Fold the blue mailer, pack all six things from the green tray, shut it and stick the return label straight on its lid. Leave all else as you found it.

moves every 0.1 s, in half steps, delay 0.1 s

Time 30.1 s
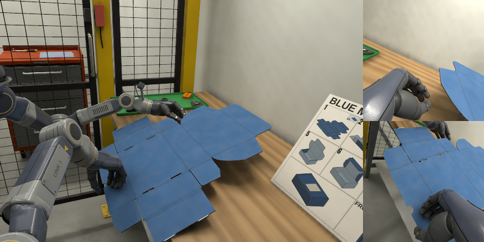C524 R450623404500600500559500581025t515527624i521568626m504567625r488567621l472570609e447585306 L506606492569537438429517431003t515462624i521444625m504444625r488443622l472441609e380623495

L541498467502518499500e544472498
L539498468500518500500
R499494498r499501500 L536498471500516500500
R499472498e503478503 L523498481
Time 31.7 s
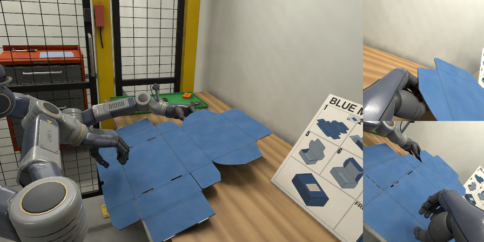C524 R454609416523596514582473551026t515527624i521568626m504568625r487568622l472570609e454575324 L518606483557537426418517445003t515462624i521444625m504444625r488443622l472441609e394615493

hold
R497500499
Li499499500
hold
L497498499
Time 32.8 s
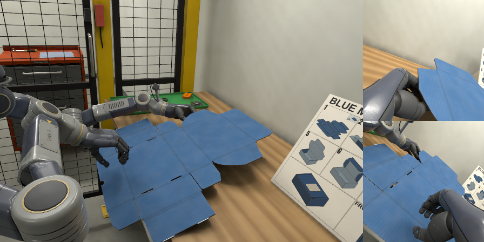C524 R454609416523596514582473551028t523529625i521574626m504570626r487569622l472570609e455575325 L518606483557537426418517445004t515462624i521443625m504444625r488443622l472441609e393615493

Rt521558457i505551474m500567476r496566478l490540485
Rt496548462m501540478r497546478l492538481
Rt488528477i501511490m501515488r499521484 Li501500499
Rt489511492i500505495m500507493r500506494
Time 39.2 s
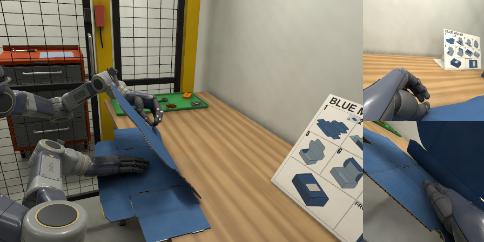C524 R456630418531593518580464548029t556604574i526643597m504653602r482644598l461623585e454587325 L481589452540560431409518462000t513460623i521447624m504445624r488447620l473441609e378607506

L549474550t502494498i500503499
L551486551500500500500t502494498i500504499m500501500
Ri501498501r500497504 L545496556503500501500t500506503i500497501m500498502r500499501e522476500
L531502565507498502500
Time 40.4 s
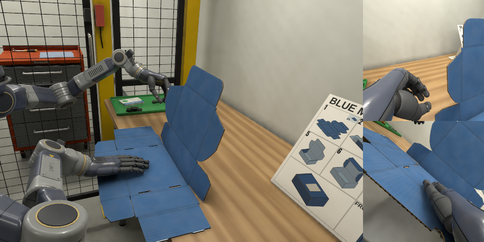C524 R456630418531593518580464547030t556604574i527644596m505654602r482645597l461623585e454587325 L484585489530577444405519475008t515465624i521442625m504442625r487441622l473439609e379593511

Rm501487513 L453498488531522508500t501503500i500497500m500497500r500497500l500497500
L456498480531522508500
Ri500498502r500497504 L463502469531522510500t500503500i500497500m500497500r500497500l500497500e492470507
Rm501487512 L468504461531522510500t500502500e498468505
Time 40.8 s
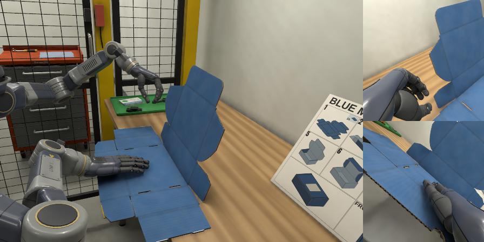C524 R456630418531593518580464547030t556604574i527644597m504654602r482645597l461623585e454587325 L474584487518590460402517495014t515468624i521439625m504439625r487438622l473436609e376589513

L472508455531522508500t500503500i500497500m500497500r500497500l500497500e505470502
Rr500497503 L473510450531522508500
L478510446531522508500t500503500i500497500m500497500r500497500l500497500
Rm501487512 L483512444531522508500
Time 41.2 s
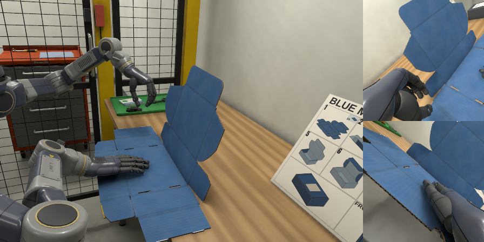C524 R456630418531593518580464547030t556604574i527644597m504654602r482645598l461623585e454587325 L467586478507598481402510515020t515471624i521436625m504435625r487435622l473433609e376582514

R501496497498500505500 L494520440526524507500t500503500i500497500m500497500r500497500l500497500
R505458496504500494500 L508526435517530504500
R507428485510494486500m501488511r500499501e497466463 L522534428508534503500t500503500i500497500m500497500r500497500l500497500e551504481
R504416460511486483500i500501499m500502499r500502498e482452419 L536540420503536501500e555512477
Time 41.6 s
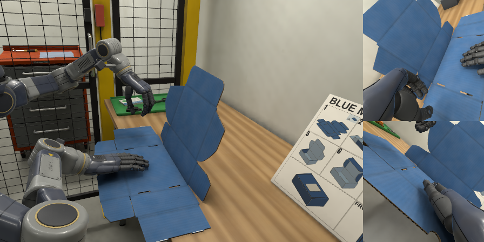C524 R457627418534592520579461547024t556604574i527642598m505644611r483642600l461623585e454586324 L465591466501600499406501535026t515474624i521432625m504432626r487432622l473430609e383578512

R501418440511480485500m499510491r500503497e461458380 L544544417502536499500t500503500i500498500m500498500r500498500l500498500
R501422434512478487500e438464365 L544546419499538498500t500502500
R500424432511480485500i500501499m499508492e418464362 L538546432499532498500i500499500m500499500r500498500l500498500
R501426434513480484500e395462371 L529546453499522498500i500499500m500499500
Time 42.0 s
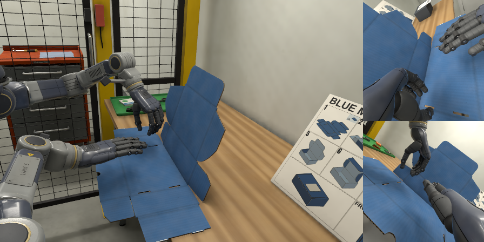C524 R459609407541585533567447552027t556604574i527643598m505649606r482645598l461623585e446576302 L475600449500600500420500559031t515476624i521430625m504430626r487430622l473428609e396581505

R498442449510484488500e406472405 L517546472500512500500
R498472477e453492456 L508544486
R499494496502498499500 L501546497
L500546500
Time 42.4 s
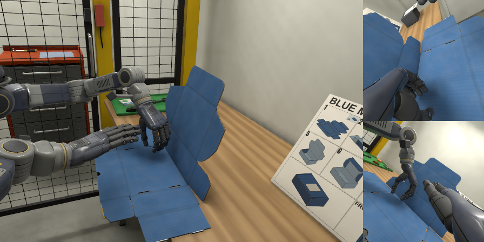C524 R458597397544579543556438555030t556604574i527644597m504654602r482645598l461623585e429571282 L479610441500600500427499568033t515477624i521429625m504429626r487428622l473426609e401586501

L498534501
hold
hold
hold
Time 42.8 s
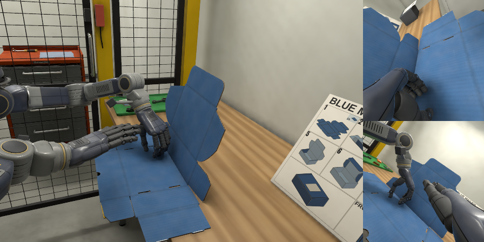C524 R458596397544579543556438555030t556604574i527644597m504654602r482645598l461623585e429571282 L479614441501600500426501568033t514477624i521429625m504429625r487428622l473426609e401589501

Lt501500501m500499500
hold
Lt502500501i501499501
R503500503 Lm500499500
R505502502
L496528501t502499500
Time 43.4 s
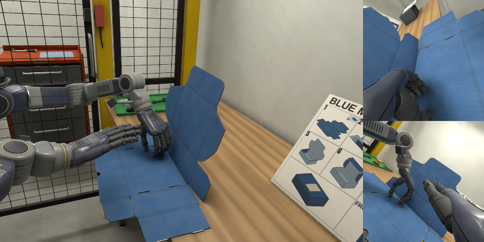C524 R459597397544579543556438555030t556604574i527644597m504654602r482645598l461623585e429571282 L480614441500600500426500568033t515478624i521430625m504429625r487428622l473426609e401589500

Li500498500
Lm500501500
Li500497500
Rt513491503i499498502m500499501 Li500497501
Rt529464517i497494506m500497502r501498502
Rt523430533i495490508m500486506r502495504l503501500
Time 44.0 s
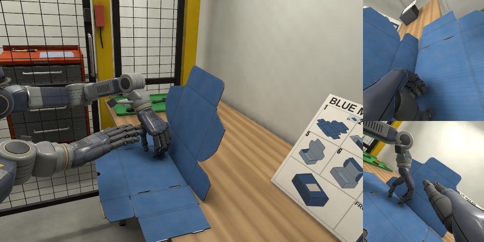C524 R459597398544579543556438555033t562600576i526643598m504653603r482645598l461623585e429572282 L480614441500600500426500568034t515478624i521430625m504429625r487428622l473426609e401589500

Rt489403538i495489507m500481505r504489506l506502500 Lt502498501
Rt443398521i497492504m500482502r504489505l508500501
Rt439426502i499496502l506501499 Li500496501
Rt457462492r501497500
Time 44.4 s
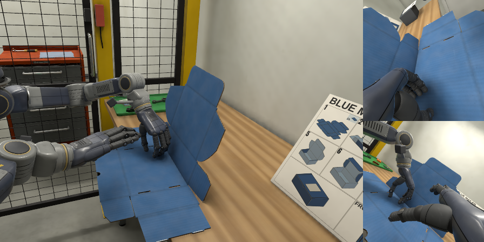C524 R459597398544579543556438555096t562505617i521631606m504634609r486634604l466624585e429572282 L479614441501600500426500568033t515477624i521430625m504429625r487428622l473426609e401589500

Rt481483491
Rt491493494
Rt495500499i500496504m500496504r500495504l502498503
R495508498502496499500t498503503i500495505m500495505l501497504
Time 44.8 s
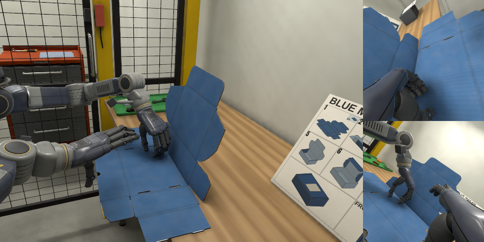C524 R459597398544579543556438555096t517465608i521630607m504630608r487631604l469625584e429572282 L479614441500600500426500568033t515477625i521429625m504429625r487428622l473426609e401589500

R490516495503494497500t500508506i500492507m500492507r500491507l502493508 Lt503499500
R487520494503494497500t500505504m500495504r500495504l501496505
R488520496504494499500t500507504i500491506m500492506r500492506l501493507
R490520495504494499500t500508505i500494504m500495504r500496503
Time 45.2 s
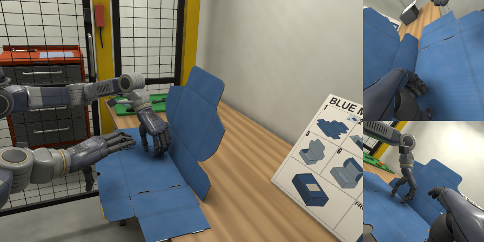C524 R457600397544577546553436556096t515471612i521622614m504623615r487623611l471619590e426577280 L479614441500600500426500568033t515477624i521430625m504429625r487428622l473426609e401589500

R487520494503494497500t500508505i500491506m500492506r500493506l501492507
R487520494505494496500t500506504i500490506m500490506r500490507l501495504 Li500496501
R487520494505494496500t500505503i500492505r500488507l500492506
R489522493503494497500t500505503i500492504m499489504r500488504l500491506e463530486 Lt503499501
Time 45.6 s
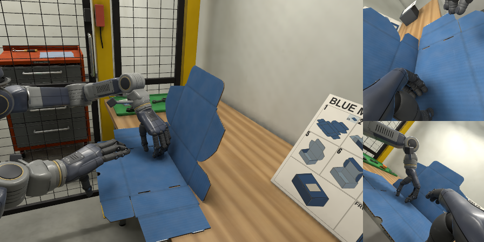C524 R454604396543575550549433556096t515480618i521613620m505614621r487615617l472611598e420587276 L479614441501600500426500568033t515477624i521430625m504429625r487428622l473426609e401589500

R489522493504494499500t500506503i500493503r500492502e462526489
R490520495504494499500t500507503i500489502m500489501r500493501l500495503 Li501495501
R488520496503494497500t500510503i500491501m500488500r500491500l500495503
R487520494503494497500t500509502i500494500m500494500r500490500l500492504
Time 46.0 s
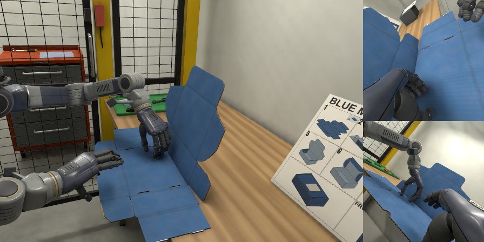C524 R452608395543572555545431556096t515487622i521602625m504603625r487603622l472602604e411594274 L479614441501600500426500568033t515477625i521429626m504429625r487428622l473426609e401589500

R487520494504494499500t500507501i500492500m500492500l501491504
R489522493504494499500t500508500i500494500r500495500l501491504 Lt503500500
R490520495503494497500t500512500i500494500m500495500r500495500l500496502
R493512498t500507500i500495500m500495500r500495500l500497501e470522499 Li500495500
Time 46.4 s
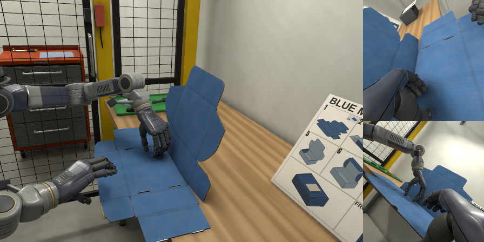C524 R449612393542569558541428556079t515497624i521591625m504592625r487593622l473592608e402601272 L479614442500600500426500568033t515477625i521429626m504429625r487428622l473426609e401589500

R497504499500498500500t500506500r500496500e480520503
Rt500508500i500494500e484520504
Rt500504500i500496500m500497500r500497500l500497500
R497508499502498499500t500506500i500495500m500495500r500495500l500495500e477516502 Li500496501
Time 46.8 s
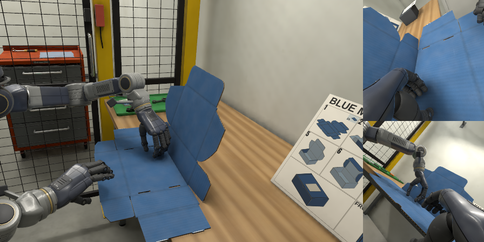C524 R448614393542569560539427556065t515507624i521586625m504587625r488588622l472589609e396606273 L479614442500600500426500568033t515477624i521429625m504429625r487428622l473426609e401589500

R495516498504496499500r500495500l500495500 Lm500499500
R515512505504496499500t500504500m500500501
R540504515t500512499i500493500m500498500
R550498520500498500500t500502500i500498500m500499500r500499500
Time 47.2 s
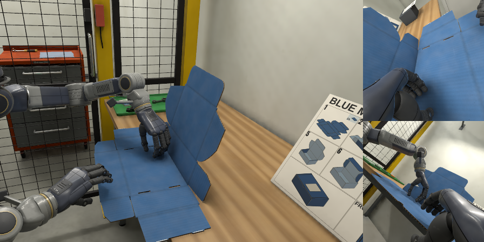C524 R448616393541567562537426556055t515512624i521581625m504583625r488582622l473584609e393609273 L479614442501600500426500568033t515477624i521429625m504429625r487428622l473426609e401589500

R549494518t500498500i500501500m500498500 Lt504500501
R532476511498508501500m500499500 Lt502498500i500499501
R515458505496518501500t499497500 Lt501494499i500502500m500501500
R513448506493522505500 Lt501490498i500504499m500503499
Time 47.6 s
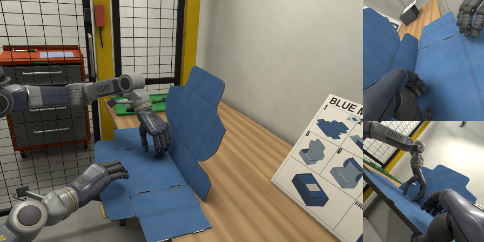C524 R458614397541567561538426556054t516511624i521580625m504582625r488582622l473583609e405607276 L480614441501600500426500568033t515477624i521429625m504428625r487428622l473426609e401589500

R521448509490522508500t499502501
R528452513487516511500t499504501
R537460518485512512500t499506501
R546470521482508515500t499508500
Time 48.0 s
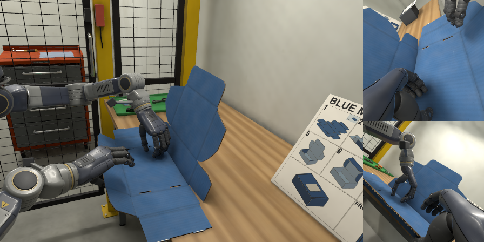C524 R462603398545574550550433554059t515507624i521581625m504581625r488582622l473583609e421599281 L479614441500600500426500568031t514477624i521430625m504431624r487428622l473426609e401589500

R552478525479504519500t500510500e568378532
R556486528478500521500t501512500e556392541
R557496527476500522500t502515500
R557506527476500522500t502516499 Lt502494499
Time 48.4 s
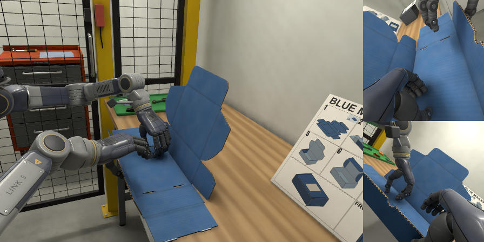C524 R472599402536586536560449561061t513505624i521581625m504581625r488582622l473583609e436576288 L480614441501600500426500567029t514475623i521431624m504431624r487428622l473426609e401589500

R555516526478500521500t502516499 Lm500499501
R552524523482500520500t502515499
R546530519485500516500t502514499
R532524511490500508500
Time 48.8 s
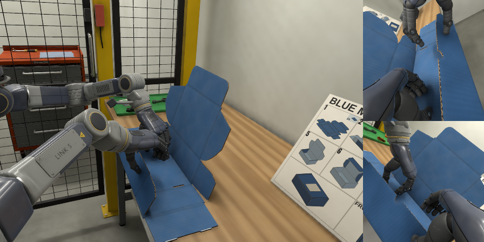C524 R482602407520596521567470568054t515512624i521581625m504581625r488582622l473583609e443564300 L480614441501600500426501568029t514475623i521430624m504431625r487428622l473426609e401589500

R516514503
hold
Rt500512499
hold
Rt499512499
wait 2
